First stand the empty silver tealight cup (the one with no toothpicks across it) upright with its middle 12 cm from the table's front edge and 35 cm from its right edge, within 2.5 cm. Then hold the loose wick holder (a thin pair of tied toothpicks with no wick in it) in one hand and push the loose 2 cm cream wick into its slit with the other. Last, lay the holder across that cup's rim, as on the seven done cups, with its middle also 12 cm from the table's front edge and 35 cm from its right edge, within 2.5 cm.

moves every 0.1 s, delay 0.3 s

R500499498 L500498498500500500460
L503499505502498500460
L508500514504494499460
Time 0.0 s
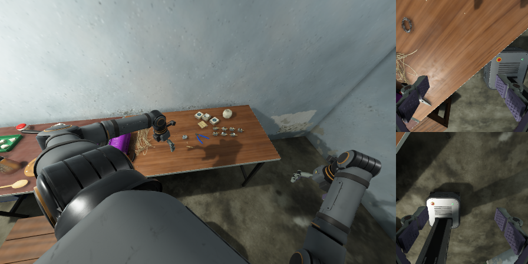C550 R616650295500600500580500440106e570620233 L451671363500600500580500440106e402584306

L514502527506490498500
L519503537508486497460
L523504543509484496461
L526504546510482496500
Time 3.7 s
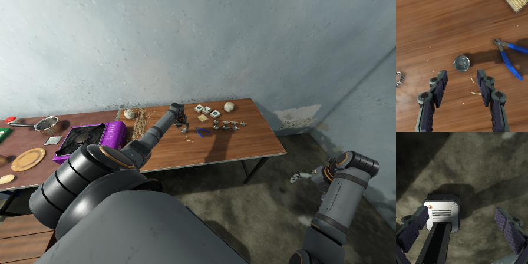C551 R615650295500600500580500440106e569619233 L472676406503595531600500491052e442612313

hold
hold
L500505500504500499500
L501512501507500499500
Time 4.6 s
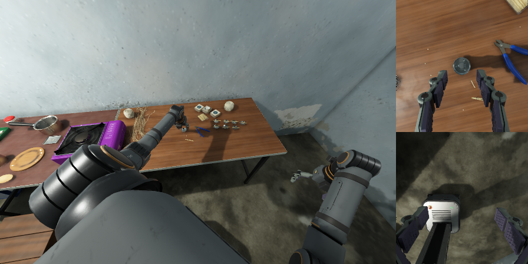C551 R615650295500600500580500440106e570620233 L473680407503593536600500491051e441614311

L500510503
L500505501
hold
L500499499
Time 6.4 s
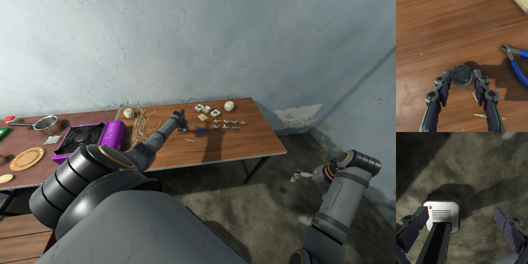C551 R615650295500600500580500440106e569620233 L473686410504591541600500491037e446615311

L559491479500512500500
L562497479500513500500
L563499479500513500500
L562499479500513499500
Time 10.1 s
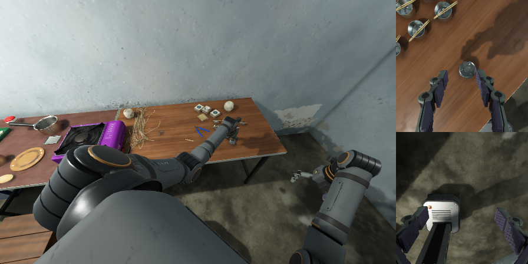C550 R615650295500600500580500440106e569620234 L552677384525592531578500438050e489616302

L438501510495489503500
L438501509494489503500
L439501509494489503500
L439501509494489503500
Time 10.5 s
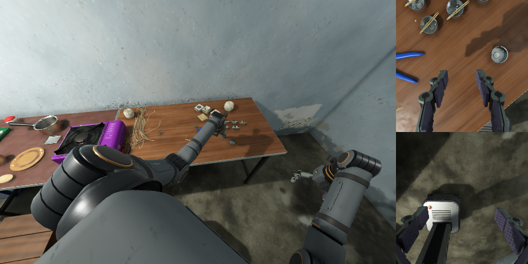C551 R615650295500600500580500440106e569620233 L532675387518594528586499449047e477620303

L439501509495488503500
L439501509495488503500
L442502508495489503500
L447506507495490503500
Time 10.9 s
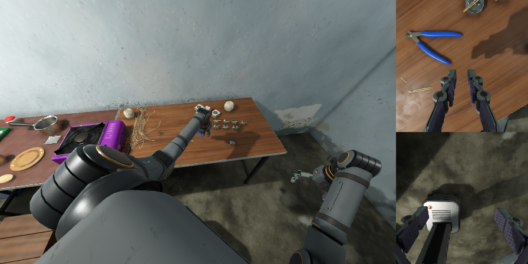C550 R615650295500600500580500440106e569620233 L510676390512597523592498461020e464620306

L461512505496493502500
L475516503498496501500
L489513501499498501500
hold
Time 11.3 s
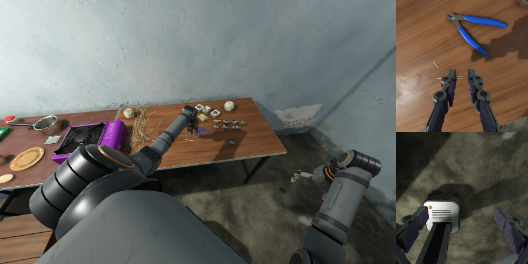C550 R615650295500600500580500440106e570620233 L490678394506598519597499474020e451617309

hold
hold
hold
L500505498
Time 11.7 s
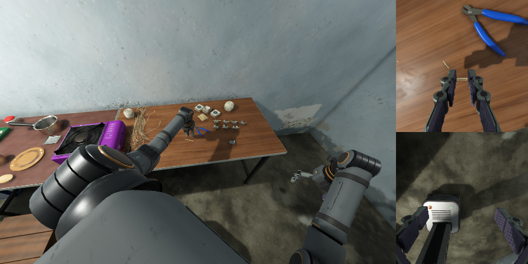C551 R615650295500600500580500440106e570620233 L485682394504598517597500477020e450616310

L499511497
L499516497
L499515497
L500512498
L500508498
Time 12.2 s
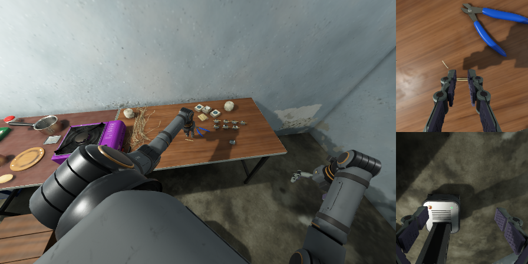C550 R615650295500600500580500440106e570620233 L486684394504598517597500477020e450617310

L500504499
hold
hold
hold
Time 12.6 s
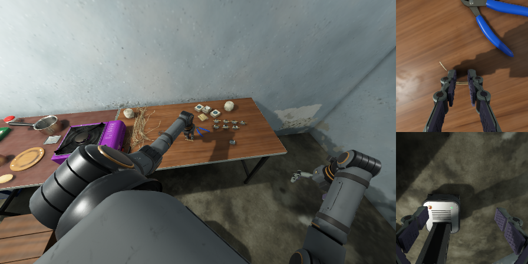C551 R615650295500600500580500440106e570620233 L485689394504598517597500477020e452617310

L500501497
L499501495500501500500
L499501491500503500500
L498501488499506500500
L496501484499510500500
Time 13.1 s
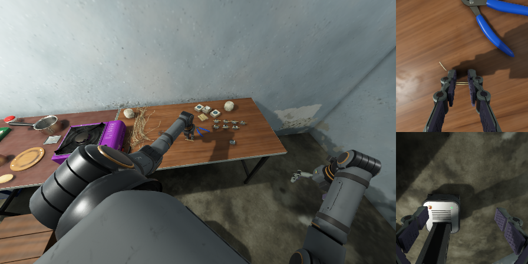C550 R615650295500600500580500440106e570620234 L485689394504598517597500477020e452617310

L494501480499512500500
L491501475498509501500
L488501471497505501500
L487502469
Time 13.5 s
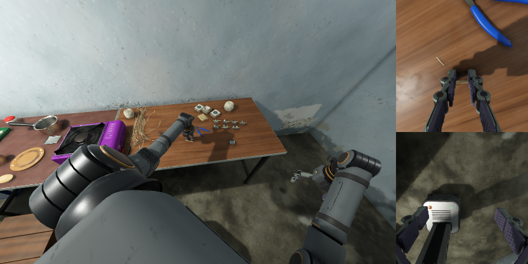C550 R615650295500600500580500440106e569620234 L485689390506598517595500469020e449618308

L487502468497501501500
L486502467497500501500
L486502466496500502500
L486502467
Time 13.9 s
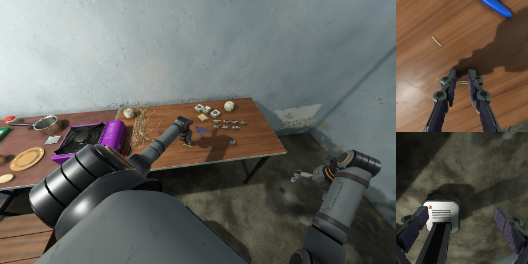C550 R615650295500600500580500440106e570620234 L481689381506599515593500463020e441620302

L486502467496500501500
L486502467496500501500
L486502468496500502500
L488502471497501502500
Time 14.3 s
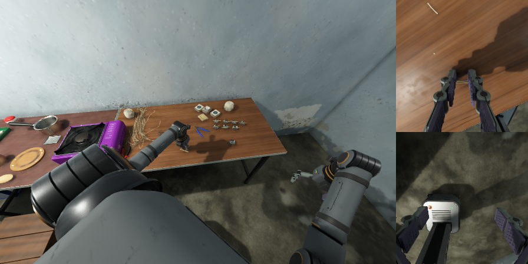C550 R615650295500600500580500440106e570620234 L477690370505599512593500463020e433620296

L489502475497503501500
L491502477497510501500
L491502479497517501500
L492502481498521501500
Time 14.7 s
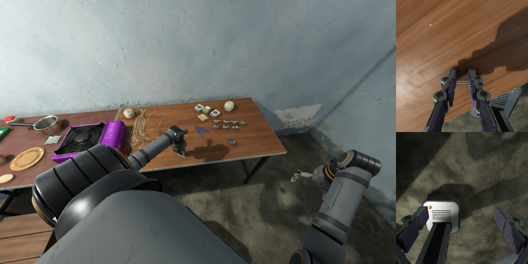C550 R616650295500600500580500440106e570620234 L473690361504599510592500462020e424618291

L491502481498522502500
L489502482498522502500
L488502482498523502500
L487502484498523502500
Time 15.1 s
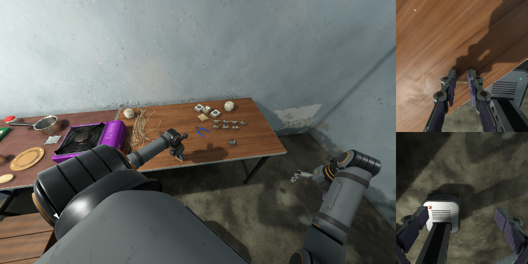C550 R616650295500600500580500440106e570620234 L471690354505600507583500445020e419615288

L486502484499523502500
L485502485499523502500
L484502486499523502500
L483502488499523502500
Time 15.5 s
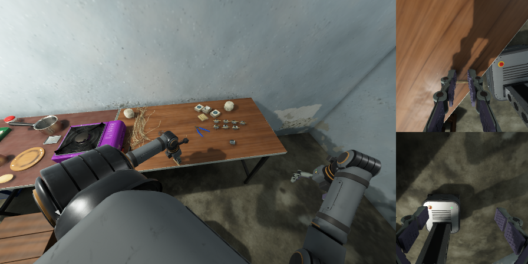C550 R616650296500600500580500440106e570620234 L467690349504600504565500424020e414612287

L483503489499523502500
L483502490499522502500
L483502491499520502500
L484502492500517502500
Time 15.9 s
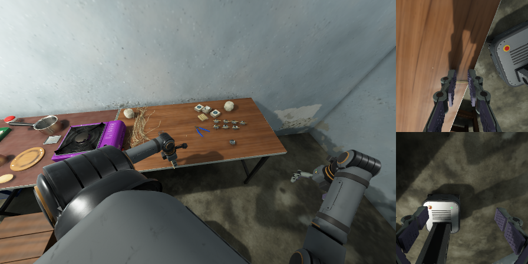C550 R615650296500600500580500440106e570620234 L463690345504600502542501409020e408607287

L487502494500513501500
L491502496499508501500
L495502497499504501500
hold
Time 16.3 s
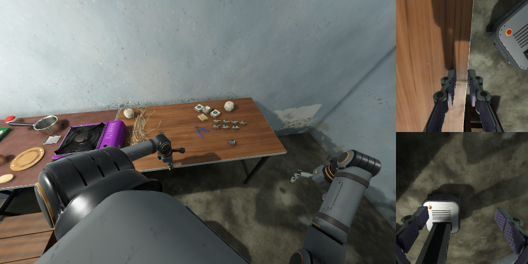C550 R615650296500600500580500440106e570620234 L458690342503600502519501402020e404601289

L497502498
hold
R498499501501500501460 L498500499
R493497508503499504460 L502490500499499500500
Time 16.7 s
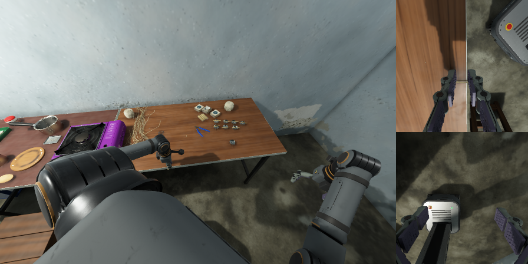C550 R615650296500600500580500440106e570620234 L457690342502600502514501401020e403600289

R486494517505498508460 L506479503499497500500
R478490527508496512500 L510474511500491499500
R473488533511495515460 L511477518501485499494
R471487537513495518460 L511486524502481499500
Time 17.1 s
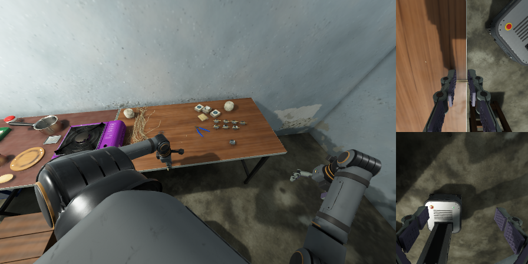C550 R614650297497600502580503441102e570620234 L457688342502600501515501401020e403599289

R470487538513495519460 L510492525502479499500
R469486538513495519460 L509496526502478499500
R469486538513495519462 L509496526502478499500
R469486539513495518500 L509497526502478499500
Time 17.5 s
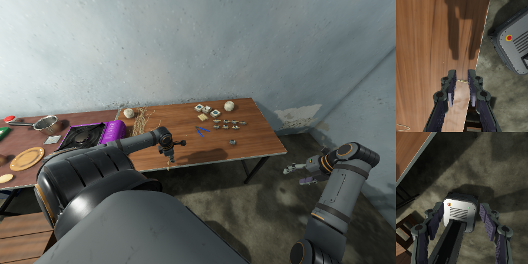C550 R605646309478597513581525447057e571617239 L461681349503600502532501405018e403596295

R469486539513495519500 L509497526503479499500
R469486539513495519500 L509497526503479499500
R469485538514496519500 L508497526503479499500
R470485537513496518500 L508496526502478499500
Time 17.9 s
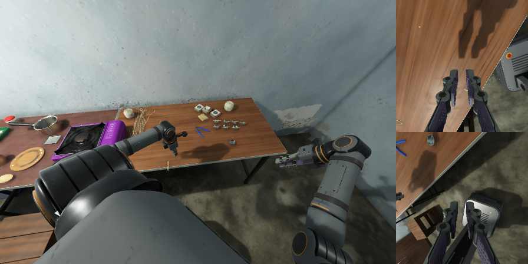C550 R594641323456587524576550458013e573613244 L464681359503600505557502418014e410604295

R472486535513496517500 L508496526502478499500
R477488530511496515500 L509496526503478499500
R482491523509497512500 L509497526503479499500
R489494513 L509497526503479499500
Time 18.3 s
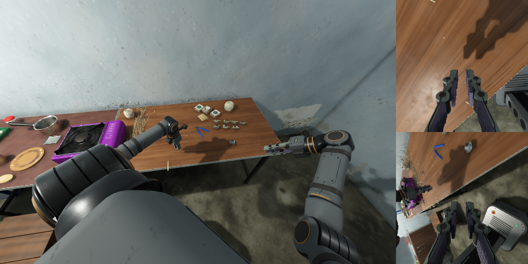C551 R583637337437570533564571471013e574607250 L467680368503600508576503436014e417610298

L509496526502479499500
L509496526502478499500
L509496526503478499500
L509496526503478499500
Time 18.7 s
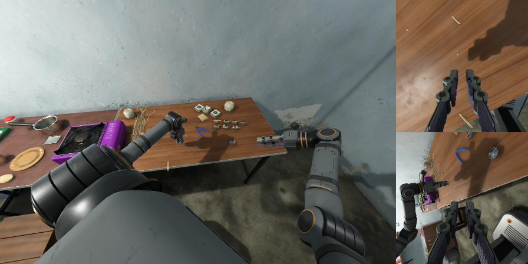C551 R576634345427558536555581480013e575601254 L470679378502599511591503458014e426613301

L509496526503478499500
L508496527503478499500
L509497526503479499500
L508496526503479499500
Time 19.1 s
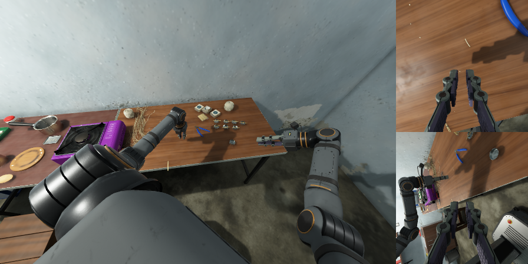C551 R576634345427558537555581480013e575602254 L473678388500599513599503484014e436615307

L509496526502479499500
L508498525502479499500
L508502523502480499500
L506509517502485499500
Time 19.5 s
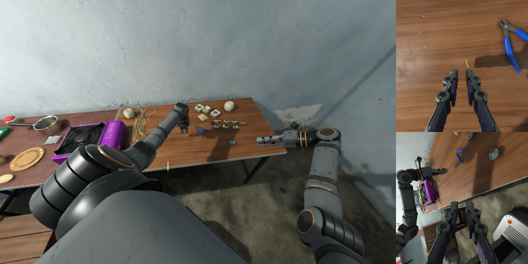C551 R576634345427558537555581480013e575602254 L476678398497599516599501511014e446614313

L504514510502491500500
L502512504501496500500
hold
hold
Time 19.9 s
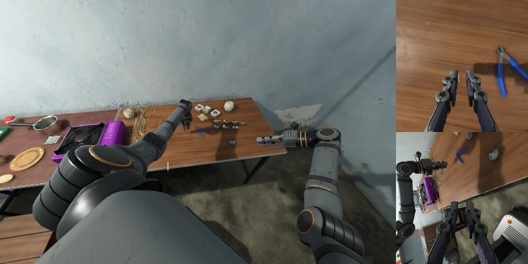C551 R576634345427558537555581480013e574602254 L479680406495599516594500533014e456609320

L499498498501500500500
hold
hold
hold
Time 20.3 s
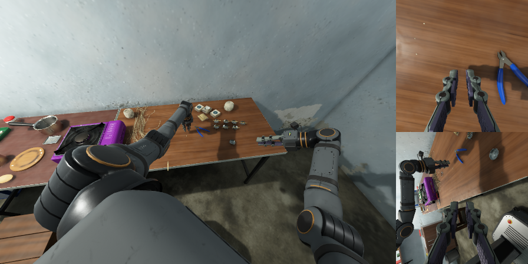C551 R576634345427558537555581480013e575602254 L479683407494599516594500535014e459608321

hold
R500498497
L500498497
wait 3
L500505497
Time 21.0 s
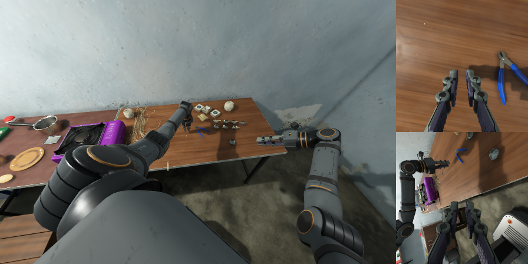C551 R576634345427558537555581480013e574602254 L479683407494598517594499535014e459608321

R500498498 L501510497
L501514496
L501513497
L501511498
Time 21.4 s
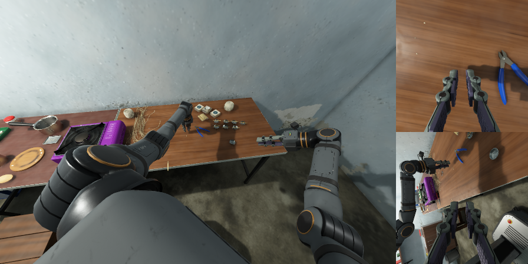C551 R576634345427558537554581480013e575602254 L479684406494598516594500535014e459608321

L501508498
L501504496
L501501494
L502500492
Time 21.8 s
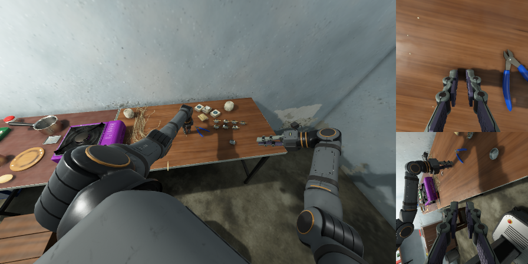C551 R576634345427558537555581480013e574602254 L479689406494598516594499535014e461608321

L502500491
L503500488
L504500486
L505500482499500499500
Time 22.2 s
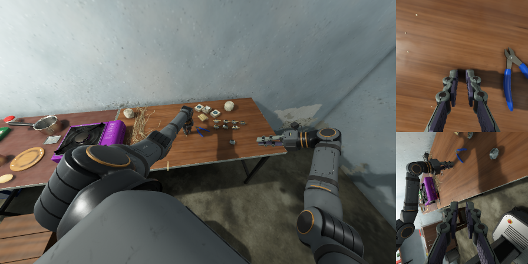C551 R576634345427558537555581480013e575602254 L480689405494598517594500535014e461608321

L506500479
L507500477
L508500476498499500500
L509500476
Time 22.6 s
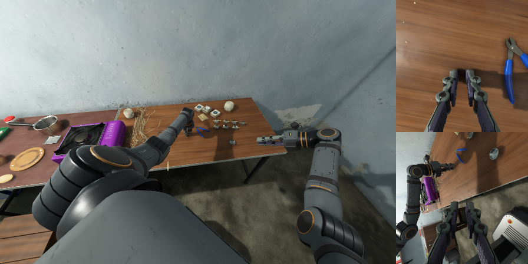C551 R576634345427558537554582480013e575602254 L481689401494598517594499535014e459612317

L509500475
L509500475499500499500
L508500475
L507500477498500499500
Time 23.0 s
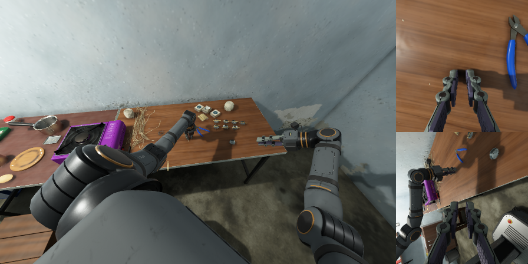C551 R576633345427558537554582480013e575602254 L484690393494599515593500536014e456616311

L507500479
L506500483
L505500486
L503500491
